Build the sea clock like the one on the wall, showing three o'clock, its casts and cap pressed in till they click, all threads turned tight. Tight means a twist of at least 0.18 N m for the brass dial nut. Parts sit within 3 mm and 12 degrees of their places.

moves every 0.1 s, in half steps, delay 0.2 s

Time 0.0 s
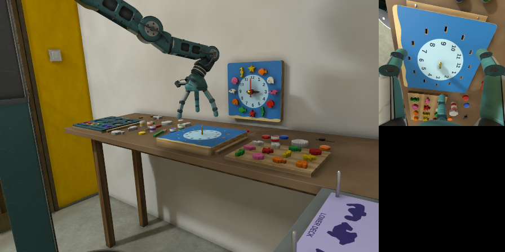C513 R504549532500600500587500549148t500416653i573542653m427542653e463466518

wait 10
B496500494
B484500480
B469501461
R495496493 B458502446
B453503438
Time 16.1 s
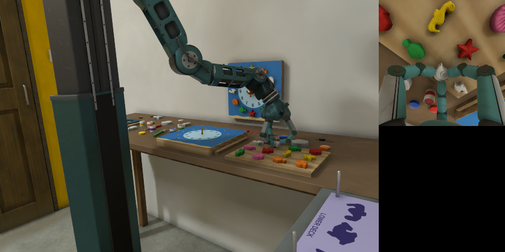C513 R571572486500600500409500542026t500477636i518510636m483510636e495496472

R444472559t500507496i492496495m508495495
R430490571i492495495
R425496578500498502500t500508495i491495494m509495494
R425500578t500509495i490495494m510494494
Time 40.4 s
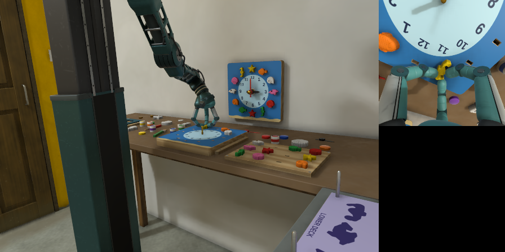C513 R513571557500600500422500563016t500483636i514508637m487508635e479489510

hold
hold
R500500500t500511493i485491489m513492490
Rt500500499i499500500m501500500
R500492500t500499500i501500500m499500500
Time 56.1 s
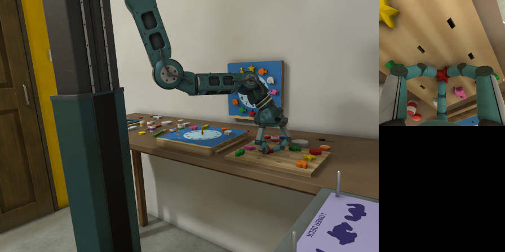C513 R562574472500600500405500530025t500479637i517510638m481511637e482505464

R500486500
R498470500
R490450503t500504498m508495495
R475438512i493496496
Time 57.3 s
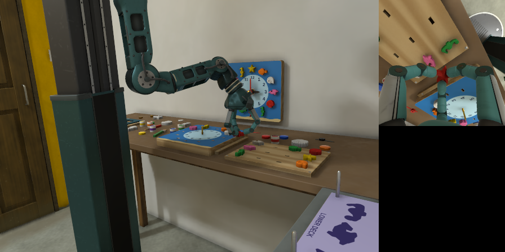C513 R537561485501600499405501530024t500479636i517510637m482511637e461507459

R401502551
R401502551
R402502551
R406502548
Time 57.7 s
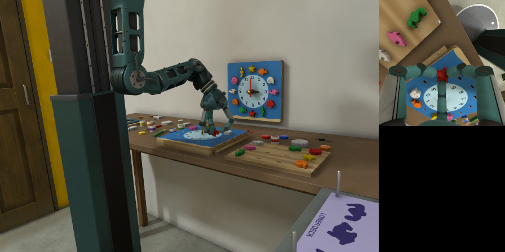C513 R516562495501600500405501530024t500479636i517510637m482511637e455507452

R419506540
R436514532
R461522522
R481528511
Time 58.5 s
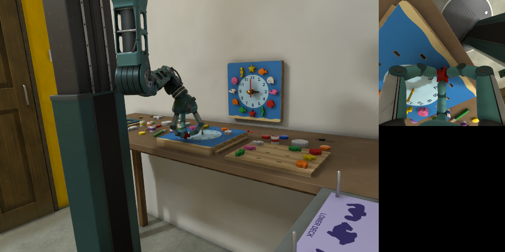C513 R492567507500600500405500530024t500479636i517510637m482511637e459507448

hold
R500502500500510500500
R500504500500518500500
R500504500500514500500
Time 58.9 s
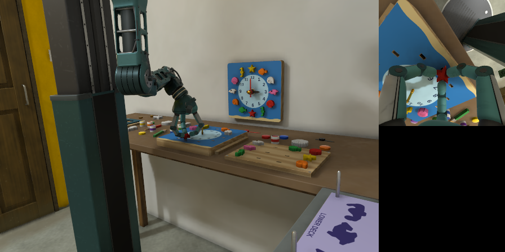C513 R492567507500600500405500531024t500479636i517510637m482511637e459507448

R500504500
R500510500
R500514500
hold
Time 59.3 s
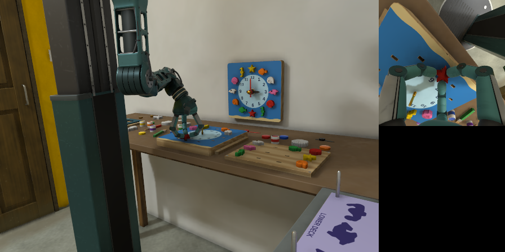C513 R492568507500600500408500538024t500479636i517510637m482511637e460507450

hold
R500500500m511492492
Rm511492492
R500502500t500508496i487493491m514491490
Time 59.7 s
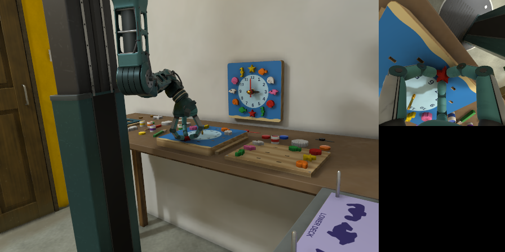C513 R492570507500600500408500538024t500479636i517510636m482511637e460507450

R500510500t500515490i479488482m521486481
R500520500t500519486i474485475m527483473
R500530500t500520486m527483473
R500536500t500520485i473485475m527484475
R500526500
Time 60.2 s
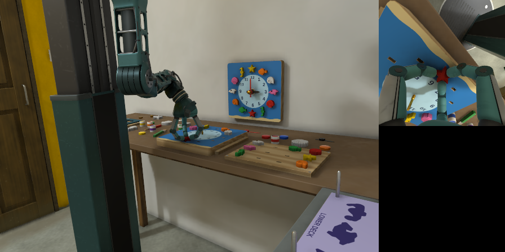C513 R492570507500600500408500538025t500479636i517510636m482511636e460507450

R503500504498500500500t500520487
hold
R503504504500500500500
R503504504
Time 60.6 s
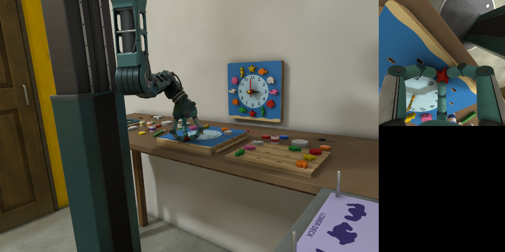C513 R492571507501600500408501538025t500479635i517510636m482511636e460507450

hold
R503502504
hold
R502500502
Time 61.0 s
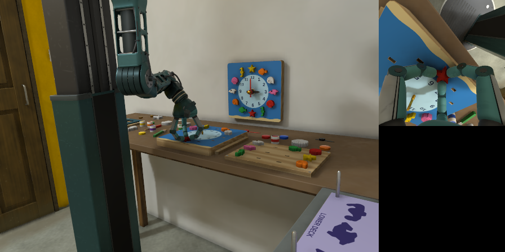C513 R492571507501600500408501538025t500479635i517510636m482511636e460507450

R502498502500500502500
R502496502
R500496502500500502500
R500496502
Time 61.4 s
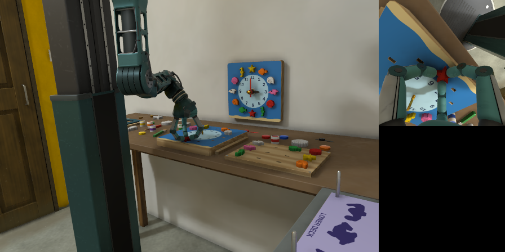C513 R492570507501600500407501538024t500479635i517510636m482511636e460507450

Rt500518486i475485476m526485476
Rt500518487i475486477m525486477
Rt500516489i478487480m523487480
R500500502t500508495i489493492m512493492
R500502502t500499500i499500500m501500500
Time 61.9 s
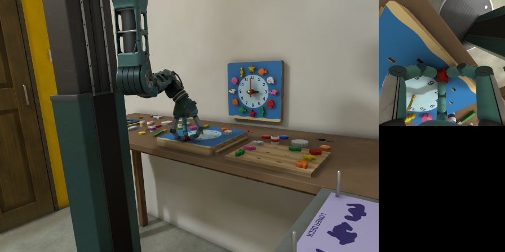C513 R492570507500600500407500538024t500479636i517510637m482511637e460507450

R500496502i501500500m499500500
R500488502
R506480497t500499500
R515474490500502500500i500500499
R536480470500506500500i501501500
R562488452500512500500
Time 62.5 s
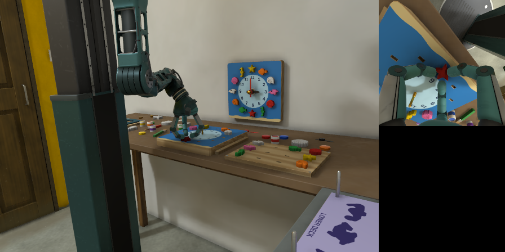C513 R492568507500600500407500538026t500479636i518510637m481511637e459507450

R580496439500516500500t500500501
R587500434500516500500
R589500434498516498500
R589500434498516498500
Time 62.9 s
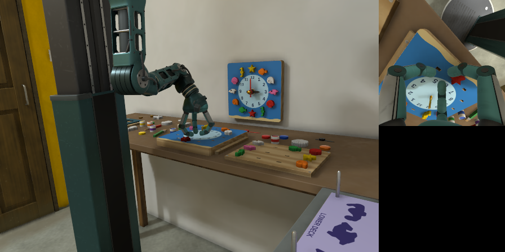C513 R504565499499600501410499545027t500478636i519511637m481511637e456507449

R591500434500514498500
R591500434500514498500
R584502439498514498500
R573508447498514498500
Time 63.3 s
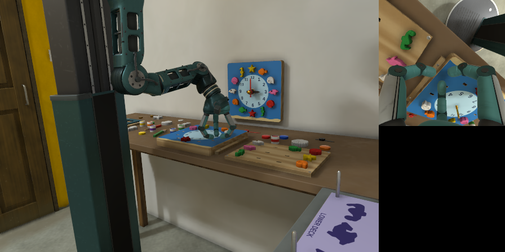C513 R522565485499600501416499554027t500478637i519511637m481511637e455507455

R551514464498510498500
R526520482
R509518495
R502512498
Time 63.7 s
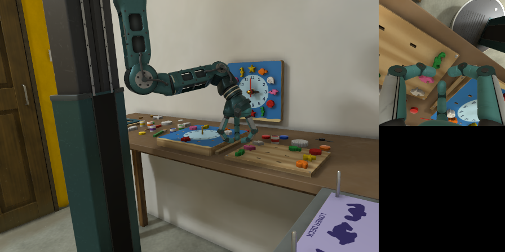C513 R537566474499600500421499562027t500478637i519511637m481511637e462507460

hold
hold
R502500500
hold
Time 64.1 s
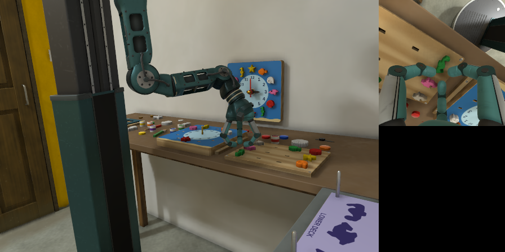C513 R538569473500600500421500562027t500478637i519511637m481511637e463507460

hold
R500508500
R498518500
R500526502
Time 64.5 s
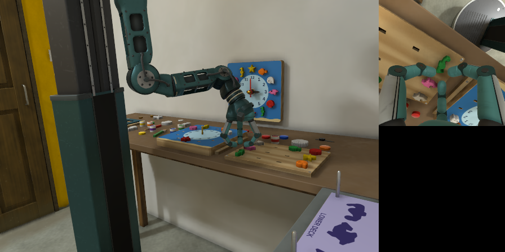C513 R538569473500600500421500562027t500478637i519511637m481511637e463507460

R500526502
R500518502
hold
hold
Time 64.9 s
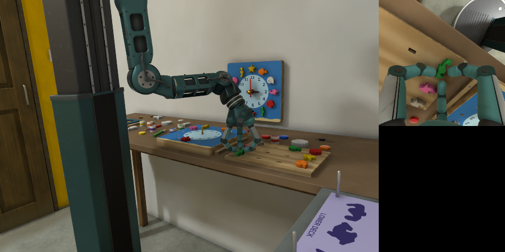C513 R538574473500600500421500562027t500478637i519511637m481511637e464507460

Rt500501500i499499500m502499500
Rt500505500i495497500m505497500
hold
Rt500505500i495497500m505497500
Rt500504500i496498500
Rt500500499i497498498m502499498
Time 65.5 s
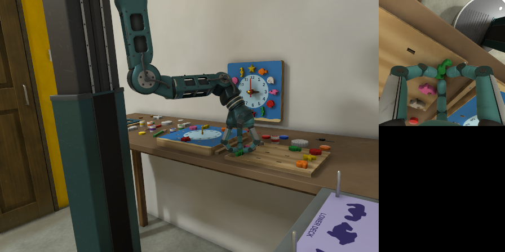C513 R538575474500600500421500562019t500482637i516509637m485509637e464507460

Rt500503497i493496495m505497496
Rt500506494i490494491m508495493
Rt500505496i491495493m506496495
R502490500i492496494m505497496
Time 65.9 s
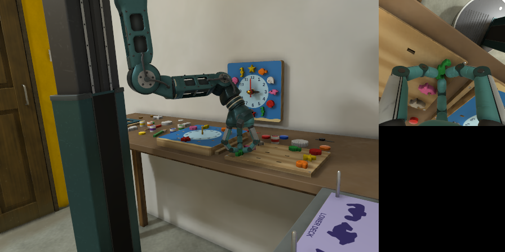C513 R538575474500600500421500562016t500483637i515508637m487507636e464507460

R500476500t500505497
R495454505
R484438515
R463446534m505497497
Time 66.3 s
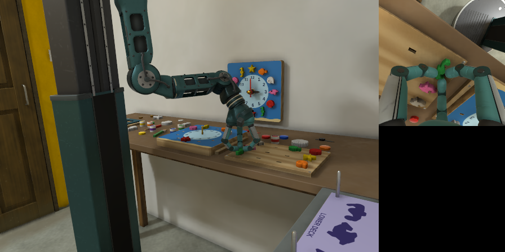C513 R538572474500600500422500562016t500482636i514508637m488507636e463507460

R439468554t500506496i492495494m506496496
R423486568t500507495i491494493
R418496575t500508495i490494492m507495495
R417502577502502502500
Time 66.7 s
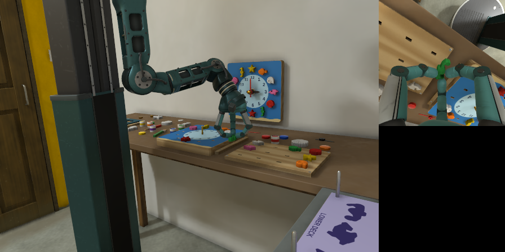C513 R531562480500600500421500562016t500482636i514508637m488507636e460507459

R418502575
R425506568m507495495
R438512558
R458520541
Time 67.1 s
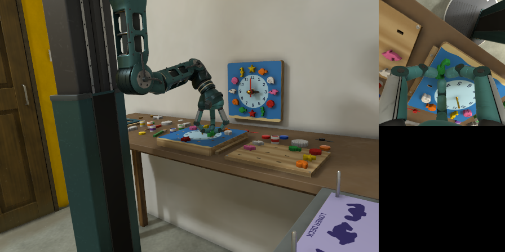C513 R514562495501600500422500562016t500482636i514508637m488507636e458507455

R477528522
R491524507t500506496i492494494m505496497
R498514502i493495495m503497498
Ri493495495m503497498
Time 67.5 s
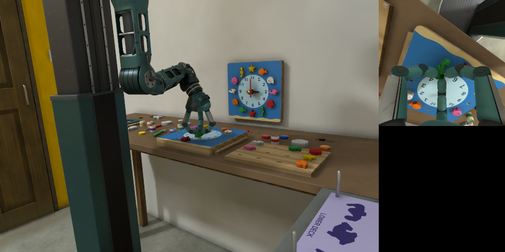C513 R505565504500600500422500563016t500482636i514508637m488507636e460507457

Ri493495494m503497497
Ri493495494m503497497
Ri493495494m503497498
Ri493495494m503497498
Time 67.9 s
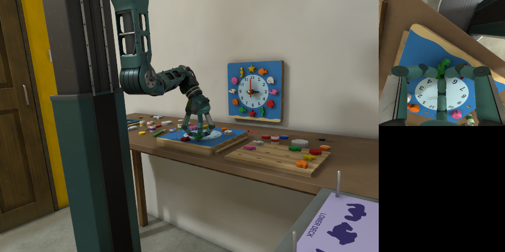C513 R504567505500600501422499563016t500482636i514508637m488507636e460507457

R500502500500506500500i493494494m503497498
R500502500500516500500i493494494m503497498
R500504502498516500500i493494494m503497498
R500504502i493494494m503497498
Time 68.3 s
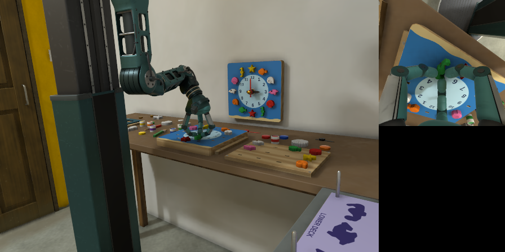C513 R504567505500600501423499564016t500482636i514508636m488507636e460507457

R500508500i493494494m503497498
R500512500i494494494m503497498
R500510498i494494494m503497498
R500504500i494494494m502496498
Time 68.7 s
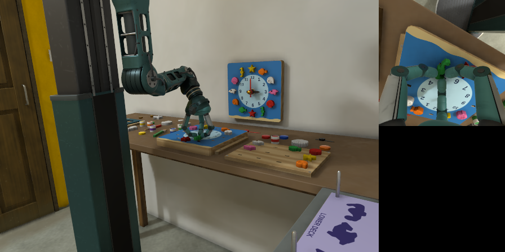C513 R504568505500600500428500569016t500482636i514508636m488507636e461507459

Ri494494495m502496499
Ri494494495m502496499
Rt500506495i493494494m503496498
R500508500t500511492i487490489m509493493
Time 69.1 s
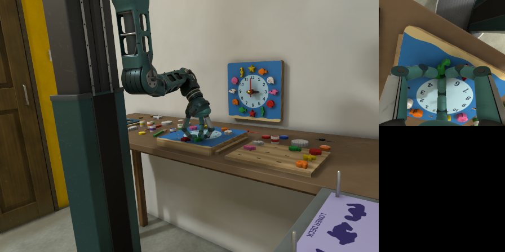C513 R504570505500600500428500569016t500482636i514508636m488507636e461507459

R500518500t500516488i481487482m516489486
R500526500i480486481m516488485
R500534500t500519486i478485479m519487483
R500528500t500520486i475485476m523487477
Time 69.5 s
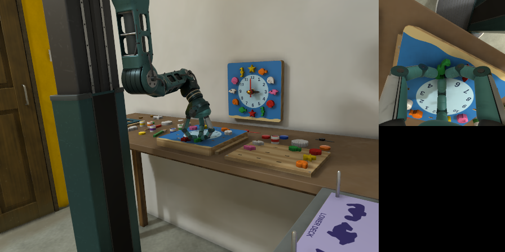C513 R504570505500600500428500569016t500482636i514508636m488507636e461507459

R500516500t500521485i474485475m525486476
R500506500t500521486
R500498500
R500496500t500521485
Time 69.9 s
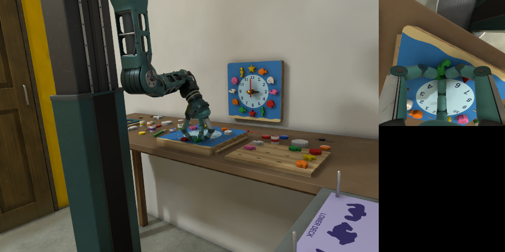C513 R504571505501600500428501569016t500482635i514508635m488507634e462507459

R500494500
Rt500521483i474485472
hold
Rt500520484i475486474m523487476
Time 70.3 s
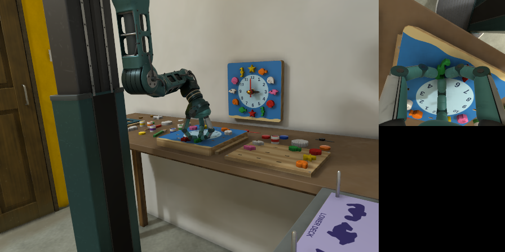C513 R504570505500600500428500569015t500482636i514508637m488507636e461508459

hold
Rt500518487i478487479m521488480
R500498500t500508495i489493492m511494492
R500500500t500499500i499500500m501500500
R500496500i501500500m499500500
R502486500i500500499m500500499
R510478497500498500500t500499500i501501500m499501500
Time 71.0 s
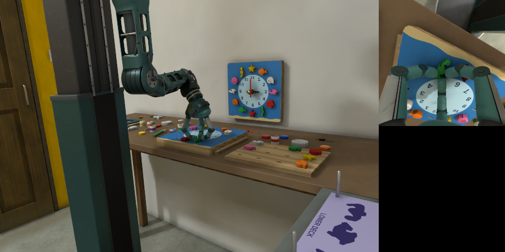C513 R504570505500600500428500569016t500482636i514508637m488507636e461507459

R519474491500496500500t500498500i503502500m496502500
R543480477500486500500t500493500i508504500m491505501
R574490465500474500500t500494500
R594498454500466500500
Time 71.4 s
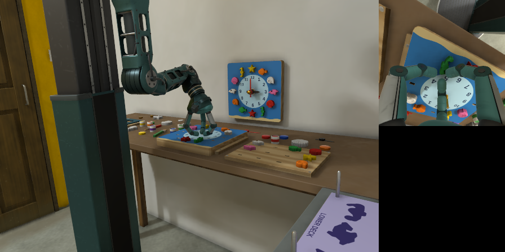C513 R507566504500600500426500567020t500480636i516509637m486508636e461507458

R604500450500464498500m497502500
R606500450500464498500
R606500452500464498500
R600502453500464498500
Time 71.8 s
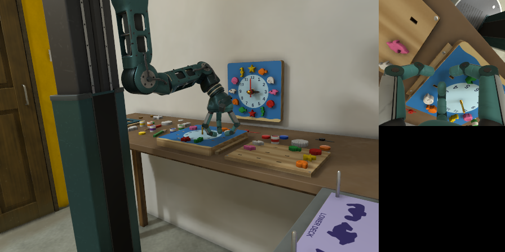C513 R527565494499600500412499548033t500475636i522512637m479512636e461507459

R591506458500466498500
R566512470500476498500
R536520482
R511520494
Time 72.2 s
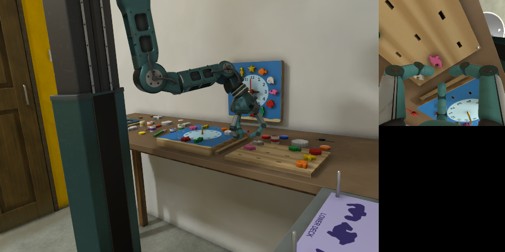C513 R546566485499600500403499525034t500474636i522513637m478512636e468507463

R502512500
R502504500
hold
hold
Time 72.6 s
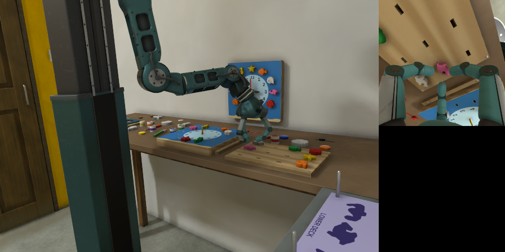C513 R549569484500600500403500523034t500474636i522513637m478512636e471507463

hold
R498510500
R498522500
R500528500
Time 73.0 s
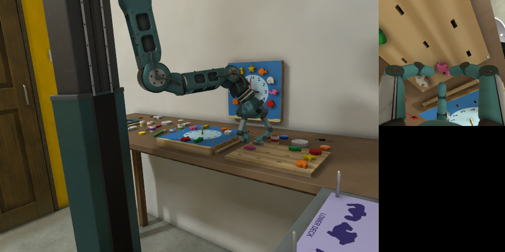C513 R549569484500600500403500523034t500474636i522513637m478512636e471507463

R502524500
R500514500
hold
hold
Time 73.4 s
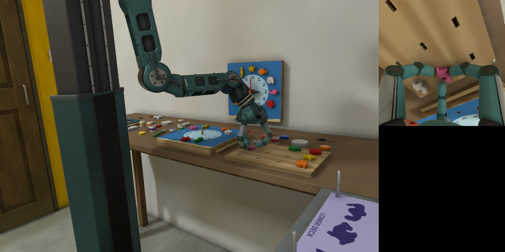C513 R549575484499600500403500523034t500474636i522513637m478512636e472507464

Rt500504500i498499500m502499500
Rt500506500i496497500m504498500
hold
Rt500504500i496497500m504498500
Rt500498500i498499500m504498500
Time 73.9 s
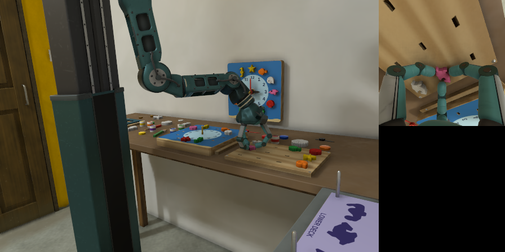C513 R549575484500600500403500523030t500478636i520512637m480512636e471507464

Rt500499499i497498498m502499499
Rt500503498i494496496m504497497
Rt500507496i490494493m508496494
R502498500m508495494
